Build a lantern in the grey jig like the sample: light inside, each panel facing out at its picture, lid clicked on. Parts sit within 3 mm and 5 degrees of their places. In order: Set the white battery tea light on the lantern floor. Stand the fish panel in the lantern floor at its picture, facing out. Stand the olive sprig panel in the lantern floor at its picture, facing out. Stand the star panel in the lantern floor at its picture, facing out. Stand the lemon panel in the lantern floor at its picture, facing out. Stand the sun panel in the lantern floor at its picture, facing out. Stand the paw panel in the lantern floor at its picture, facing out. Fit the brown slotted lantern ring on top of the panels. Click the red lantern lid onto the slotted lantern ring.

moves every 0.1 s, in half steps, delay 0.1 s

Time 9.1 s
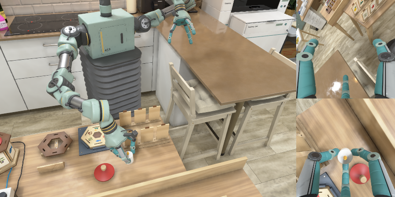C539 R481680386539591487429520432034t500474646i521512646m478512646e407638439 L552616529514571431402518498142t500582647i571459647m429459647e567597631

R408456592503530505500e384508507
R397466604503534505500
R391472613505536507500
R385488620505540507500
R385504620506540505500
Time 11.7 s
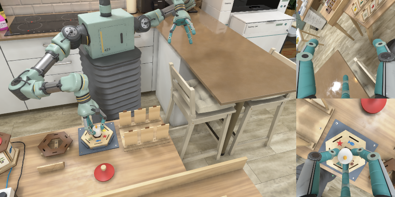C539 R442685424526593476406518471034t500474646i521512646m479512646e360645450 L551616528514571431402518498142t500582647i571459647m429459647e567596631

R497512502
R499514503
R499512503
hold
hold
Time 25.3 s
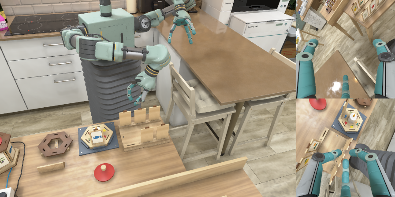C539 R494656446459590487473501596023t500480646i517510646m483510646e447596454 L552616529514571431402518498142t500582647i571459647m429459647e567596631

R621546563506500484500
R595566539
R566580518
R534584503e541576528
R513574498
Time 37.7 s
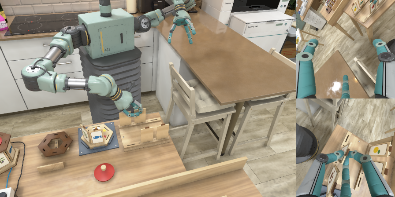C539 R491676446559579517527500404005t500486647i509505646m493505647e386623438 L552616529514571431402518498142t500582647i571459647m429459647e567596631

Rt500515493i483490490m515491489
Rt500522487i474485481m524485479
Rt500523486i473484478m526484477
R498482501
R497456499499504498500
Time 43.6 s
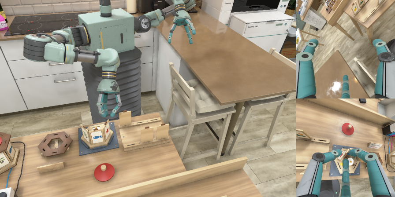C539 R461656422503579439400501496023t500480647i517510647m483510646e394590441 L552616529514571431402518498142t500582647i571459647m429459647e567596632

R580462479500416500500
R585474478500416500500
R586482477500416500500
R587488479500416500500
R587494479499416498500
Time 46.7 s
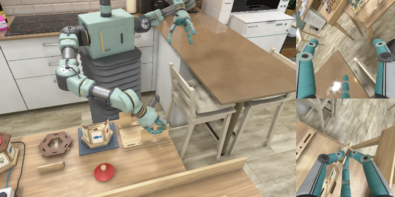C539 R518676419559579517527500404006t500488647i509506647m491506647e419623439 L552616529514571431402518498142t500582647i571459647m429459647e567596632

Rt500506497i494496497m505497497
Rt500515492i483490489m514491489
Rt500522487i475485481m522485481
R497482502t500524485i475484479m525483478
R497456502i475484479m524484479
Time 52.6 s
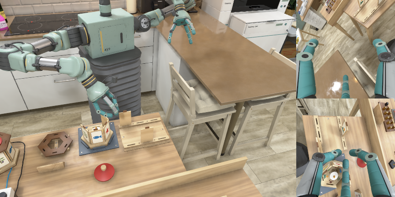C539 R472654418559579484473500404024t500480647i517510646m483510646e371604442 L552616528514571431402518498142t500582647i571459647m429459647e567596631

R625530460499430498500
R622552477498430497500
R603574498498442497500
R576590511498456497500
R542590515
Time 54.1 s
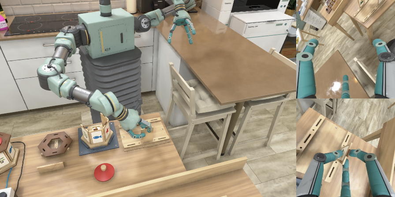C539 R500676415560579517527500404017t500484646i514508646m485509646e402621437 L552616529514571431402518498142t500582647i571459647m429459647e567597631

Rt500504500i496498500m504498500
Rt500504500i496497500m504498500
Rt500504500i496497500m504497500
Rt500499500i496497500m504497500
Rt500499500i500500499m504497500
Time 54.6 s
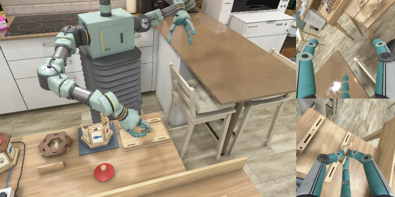C539 R500676415560579517527500404007t500489647i510506647m490506647e402620437 L552616529514571431402518498142t500582647i571459647m429459647e567597631

Rm505497500
Ri502501500m505497500
Rt500509496i489493494m510493493
Rt500518490i478487486m519488484
Rt500524485i472484477m526484475
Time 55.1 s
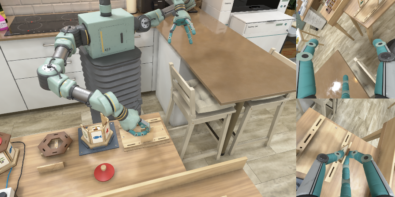C539 R500676415560579517527500404001t500489646i506504645m495504646e402620437 L552616529514571431402518498142t500582647i571459647m429459647e567597631

R497492502t500522486i474485479m525485477
R493468505
R486438507
R463408520e461442500
R437390538
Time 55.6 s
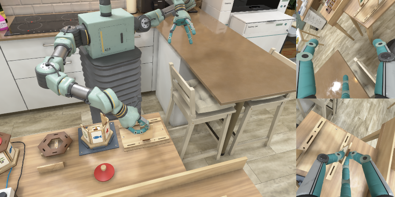C539 R498669416560579517527500404000t500489646i505503645m495503646e399616437 L552616528514571431402518498142t500582647i571459647m429459647e567597631

R410388557
R391394567503498501500
R379408575
R372422578
R364442578
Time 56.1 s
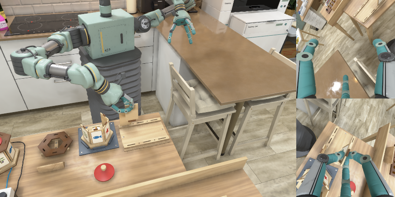C539 R477649428560579517527500404000t500489646i505503645m495503646e375604441 L551616529514571431402518498142t500582647i571459647m429459647e566597632

R359460577
R353486572503498501500e359508563
R352510563
R364544542
R383572517
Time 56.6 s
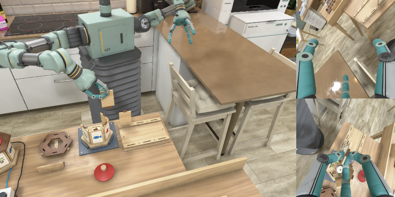C539 R451645441560578518528501404000t500489646i505503645m495503646e352605450 L551616529514571431402518498142t500582647i571459647m429459647e567596631

R414600488
R443614466
R470608460
R486588466
R496554481
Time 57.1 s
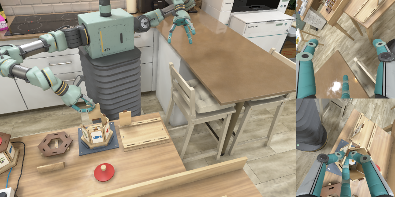C539 R437666437559578519528502404000t500489646i505503645m495503646e339614458 L551616528514571431402518498142t500582647i571459647m429459647e567596631

R499524491
hold
hold
hold
hold
hold
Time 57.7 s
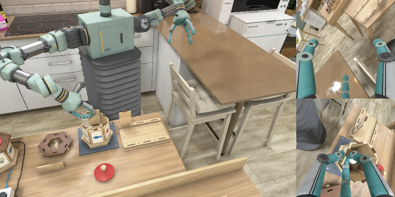C539 R437671435559578519528502404000t500489646i505503645m495503646e340616458 L551616528514571431402518498142t500582647i571459647m429459647e567596631

hold
R501496502
hold
hold
R499496503
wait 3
R500498500
R500502500
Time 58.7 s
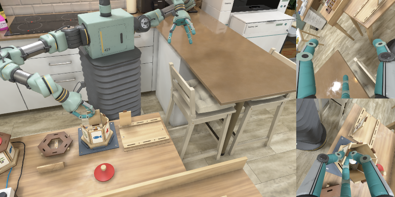C539 R437670435559578519528501404000t500489646i505503645m495503646e340616457 L551616528514571431402518498142t500582647i571459647m429459647e567596631

R501504502
R501508502
R499510503
R499512503
R498514501
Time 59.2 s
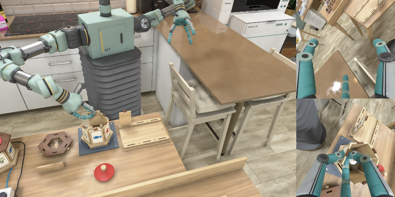C539 R437672435559578519528502404000t500489646i505503645m495503646e341616457 L551616528514571431402518498142t500582647i571459647m429459647e567596631

R498514501
R498514501
hold
R499504503
hold
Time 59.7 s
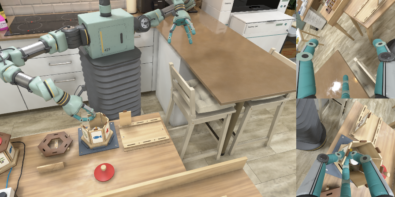C539 R437675435559578519528501404000t500489646i505503645m495503646e341617457 L551616528514571431402518498142t500582647i571459647m429459647e567596631

hold
Rt500520488i476486481m524486480
R499498503t500510495i488493492m512492491
Rt500499500i499500500m500500501
R499496503t500498500i501501500m499501500
R498496501t500498500i502501500m498501500
R500494500t500497500i503501500m497501499
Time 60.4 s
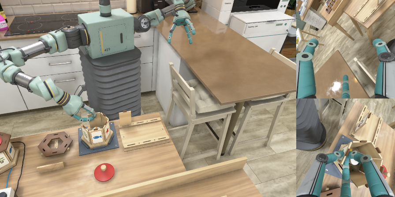C539 R437675435559578519528502404005t500486646i507505645m493505647e341617457 L551616528514571431402518498142t500582647i571459647m429459647e567596631

Rt500493500i507504500m491505500
R500492500t500492500i508504501m491505500
R500488500t500496500i507504501
R499466498500502500500m496502500
R500440500500506500500t500501500
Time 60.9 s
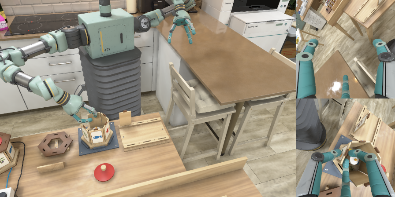C539 R437674435559578519528502404022t500479646i515509646m484510646e341617457 L551616528514571431402518498142t500582647i571459647m429459647e567596631

R506422501498526501500e486474512
R513418505499548503500i501500500e487470513
R520430508499566506500
R527446511500576507500
R531458510501580509500
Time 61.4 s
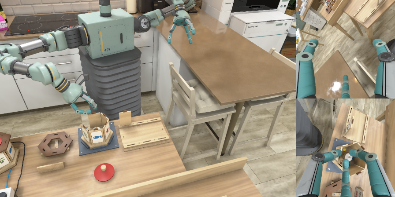C539 R440659435559580499497501400024t500480646i517510646m483510646e339612459 L551616529514571431402518498142t500582647i571459647m429459647e566596631

R537466511502582511500
R540472512503582512500
R542478512506582513500
R544480511508582512500
R545484513508582512500
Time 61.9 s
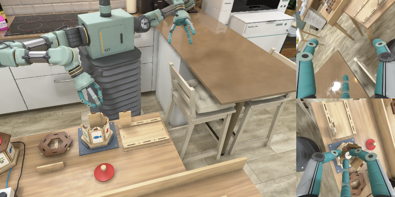C539 R447655436545585474448501414024t500480646i517510646m483510646e348606453 L551616528514571431402518498142t500582647i571459647m429459647e566596631

R545486516508582509500
R545490516507584507500
R545492516505584504500
R546496514504584502500
R545498516500582500500
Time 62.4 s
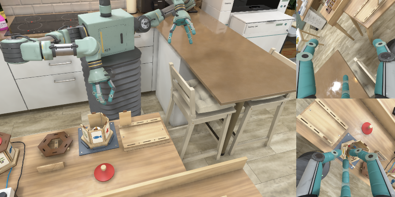C539 R455653438520589459410501457024t500480646i517510646m483510646e374595443 L552616529514571431402518498142t500582647i571459647m429459647e566596631

R545500516497582499500
R545504516494582499500
R545506516491582501500
R543510514489582502500
R542510512488580503500
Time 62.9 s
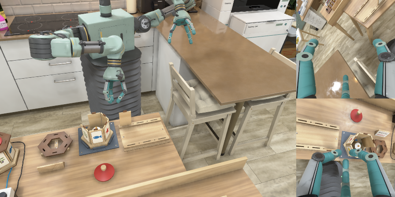C539 R464654441494588453401500514024t500480646i517510646m483510646e402590441 L552616529514571431402518498142t500582647i571459647m429459647e566596632

R541514513486580505500
R540516512486580507500
R537522511487580509500
R537524508490580510500
R533530506491580508500e597526533
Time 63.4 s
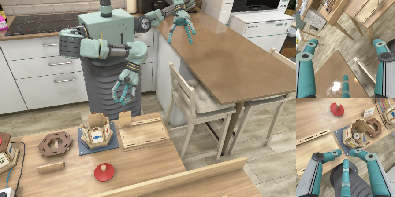C539 R473658443460582459428500570024t500480646i517510646m483510646e431591447 L552616529514571431402518498142t500582647i571459647m429459647e566596632

R529536504493580507500e586532531
R523554501495574506500
R517572500498564504500
R511580498498542501500
R503572498
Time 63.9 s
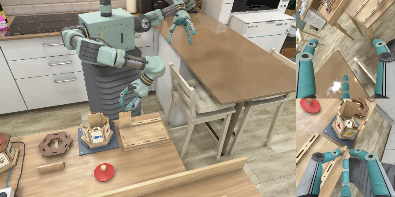C539 R478668444442579481468500595024t500480646i517510646m483510646e444598451 L552617529514571431402518498142t500582647i571459647m429459647e567596631

R501548497
R497524499
hold
hold
hold
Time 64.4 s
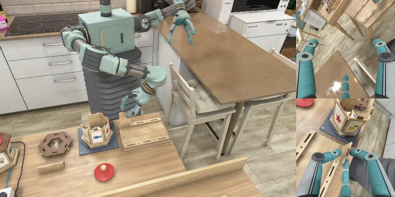C539 R478676444441579483473500596024t500480646i517510646m483510646e446607451 L552616529514571431402518498142t500582647i571459647m429459647e567596632

hold
hold
hold
R494498502
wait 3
R497498499t500503500i497498500m503498500
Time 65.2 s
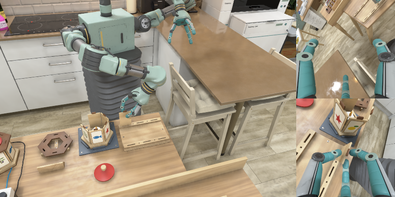C539 R478676444441579483473500596024t500480646i517510646m483510646e446607450 L552616529514571431402518498142t500582647i571459647m429459647e567596631

Rt500504500i496498500
Rt500504500m503498500
Rt500504500i496498500m503498500
Rt500504500i496498500m503498500
Rt500504500i496498500m504498500
Rt500504500i496498500m504498500
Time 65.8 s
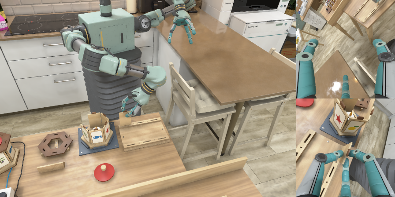C539 R478676444441579483473500596013t500486646i512507646m487507646e446607451 L552616529514571431402518498142t500582647i571459647m429459647e567596631

Rt500504500i496498500m504498500
Rt500499500i498498500m504497500
Ri501500500m504497500
Rm505496500
Rt500502499i498498499m501499499
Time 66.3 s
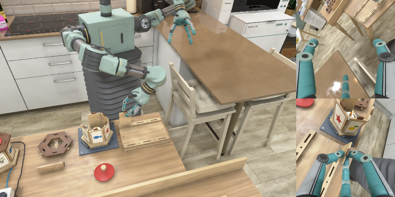C539 R478676444441579483473500596006t500486647i509506647m493505647e446607451 L552616529514571431402518498142t500582647i571459647m429459647e567596631

Rt500511495i487492492m511493492
Rt500519490i477487484m520488483
R496492501t500523486i473484478m526484477
R494470502
R489442502500498500500i475485479
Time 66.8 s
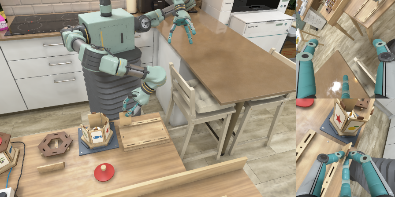C539 R478676444441579483473500596000t500489646i506504645m495504645e446607451 L552616529514571431402518498142t500582647i571459647m429459647e567596631

R470414501502488496500
R447398500505476489500
R422398500509464477500
R407406498515456465500e332444453
R395418495522450458500e301468454
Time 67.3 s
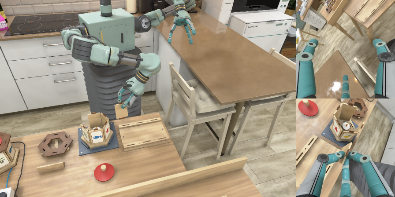C539 R470659443450584478460500592000t500489646i505504645m495504645e427591445 L552617529514571431402518498142t500582647i571459647m429459647e567596631

R384424490528446456500e285486465
R372432486526442468500
R363440484516440481500
R361456481496438501500
R366474481477440516500
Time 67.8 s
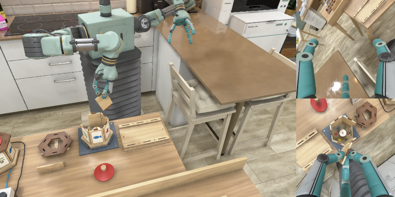C539 R446645440480596478427500569000t500489646i505504645m495504645e385587443 L551616528514571431402518498142t500582647i571459647m429459647e567597631

R379498476464446525500
R401524473459452525500
R434554470462456519500
R465578470467458513500
R499602474478466507500
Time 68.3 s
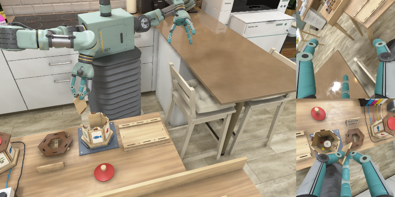C539 R426647435480585451408501540000t500489646i505504645m495504645e371585447 L551616529514571431402518498142t500582647i571459647m429459647e567596631

R523614480488474503500
R528606488
R523584494
R513550498
hold
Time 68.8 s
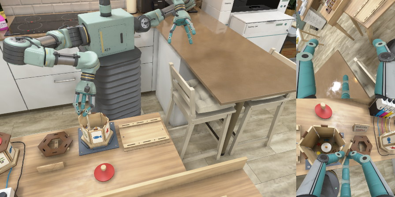C539 R429669430486579441403501524000t500489646i505504645m495504645e376598442 L552616528514571431402518498142t500582647i571459647m429459647e567596631

hold
hold
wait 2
R497498499
R496498498
R495500496
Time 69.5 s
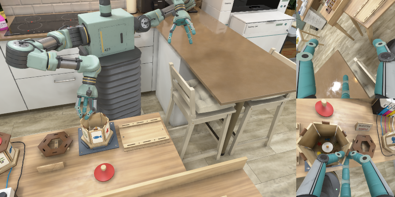C539 R430670430487579440403501524000t500489646i505504645m495504645e377598441 L552616529514571431402518498142t500582647i571459647m429459647e567596631

R494504499
R496510501
R496512501
R498514501498498501500
R498512501
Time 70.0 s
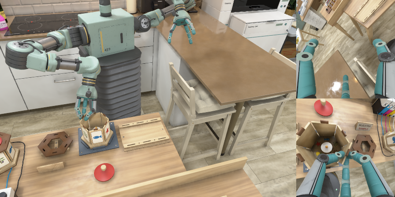C539 R429672429487579441403501524000t500489646i505504645m495504645e376600441 L552616529514571431402518498142t500582647i571459647m429459647e567596631

R498514504496498501500
R498518504496500501500e518500495
R496498498502500499500m524485479e499500503
Re493496505
hold
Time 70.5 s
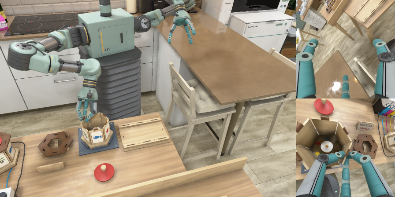C539 R430675430487578439403501523000t500490645i505504645m495504645e378600441 L552617529514571431402518498142t500582647i571459647m429459647e567596631

R497492502500500500500
hold
hold
hold
R498504501
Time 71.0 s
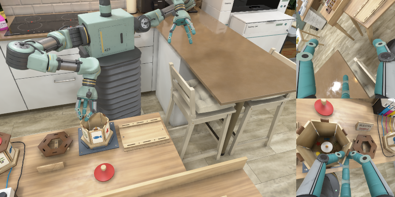C539 R429673429487579440403501523000t500490645i505504645m495504645e377600441 L552616529514571431402518498142t500582647i571459647m429459647e567596631

R497508502498500501500
R498512504496500501500e515500494
R498510504e517498496
hold
hold
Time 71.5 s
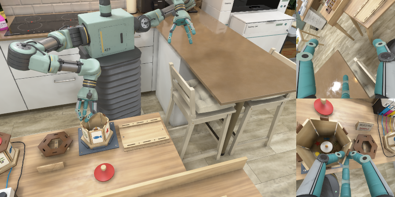C539 R429675430487578439403501523000t500490645i505504645m495504645e379600441 L551616529514571431402518498142t500582647i571459647m429459647e567596631

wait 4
R498500501
hold
hold
Rt500511494i486492491m513492491
R498498501t500499500i499500500m501500500
Rt500499500i501501500m499501500
R498496501t500498500i502501500m498501500
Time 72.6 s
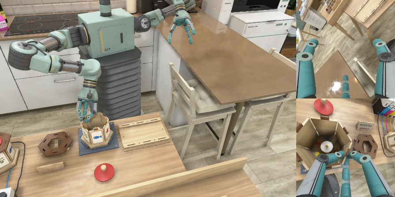C539 R430675430487577438403502523001t500489646i506504646m495504646e379600440 L552616529514571431402518498142t500582647i571459647m429459647e567596631

Rt500497499i503501499m497501499
R497494502t500492500i508504500m492504500
Rt500492500m491504500
R494490502t500496501i507504501m492504501
R494468502i504502501
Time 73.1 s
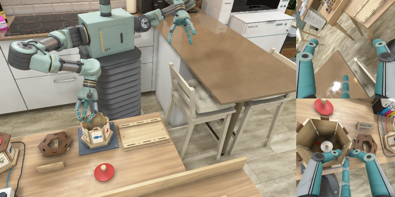C539 R429675430487578438403501523019t500479646i514508646m486508646e379599440 L552616529514571431402518498142t500582647i571459647m429459647e567596631

R494444499
R487426492509496499500
R472424480519492496500
R444438464535488495500
R418456447550482492500i501500500
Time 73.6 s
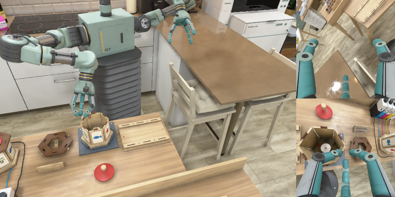C539 R427663428488581443402501521023t500480647i516510646m483510646e372594444 L552616529514571431402518498142t500582647i571459647m429459647e567596631

R397484435562478491500
R388510431568474490500
R390534435568472493500
R401546440562474494500
R421548452547480497500
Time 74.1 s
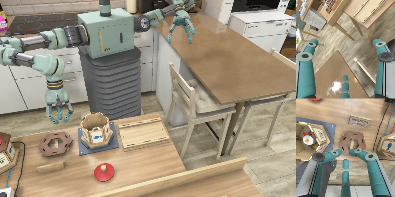C539 R405665415499599486400500503024t500480647i517510646m483510646e344602456 L551616528514571431402518498142t500582647i571459647m429459647e567596631

R442542465529488500500
R463528482514494500500
R481514494
hold
hold
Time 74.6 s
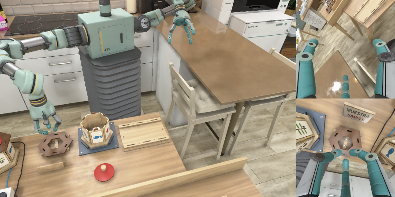C539 R397671411500600500400500498024t500480647i517510646m483510646e343604456 L551616528514571431402518498142t500582647i571459647m429459647e567596631

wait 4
R501496502
hold
hold
R499496503
hold
hold
R499508503t500491500i508505500m492504500
R499522503t500483500i515509500m485509500
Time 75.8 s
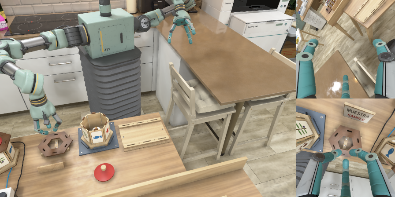C539 R398671411500600500400500498024t500480647i517510646m483510646e344604456 L551616528514571431402518498142t500582647i571459647m429459647e567596631

R499538503t500476500i521512500m479512500
R498550504t500474500i523514500m476514500
R498556504t500474500i524514500m475514500
R498556504t500474500i525514500m475514500
R499554503498498501500t500474500i525514500m476514500
